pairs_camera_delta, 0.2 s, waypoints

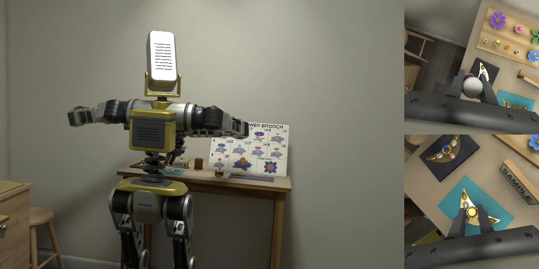R -177 150 2079, -37 81 45, 72 -5 69, 24. L -365 31 2184, -2 86 51, 99 7 -9, 30. Base. Camera 492, 5 -99 -14

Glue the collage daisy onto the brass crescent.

R: position x=+0 y=+9 z=+1 rotation rx=+0.1 ry=-0.4 rz=+0.2 grip=-4 | L: position x=+0 y=+0 z=+0 grip=-2 | base forward=+0 left=+0 turn_left=+0.0
